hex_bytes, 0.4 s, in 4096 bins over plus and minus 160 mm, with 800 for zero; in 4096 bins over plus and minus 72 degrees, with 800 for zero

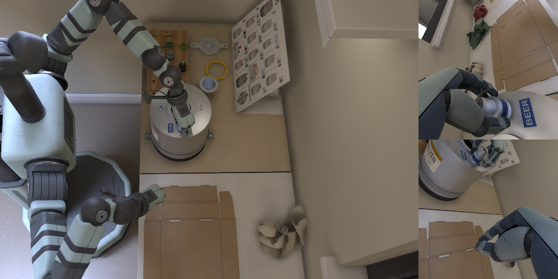R -60 1216 329, 0 100 0, 74 0 68, 0, tips 13 37 104, 14 46 105, 5 37 57, -8 35 50. L 21 1254 583, 0 100 2, -52 -1 85, 31, tips 12 -14 105, 20 -56 106, 4 -57 104, -8 -36 47. Base. Camera 2264, 8 91 40, 100 -9 0

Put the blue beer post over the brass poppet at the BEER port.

800800800800800800FE98008008008008008008008008008008008008037F88038008008005407FB8A180180174380180D74C80D7FF80382B800800800
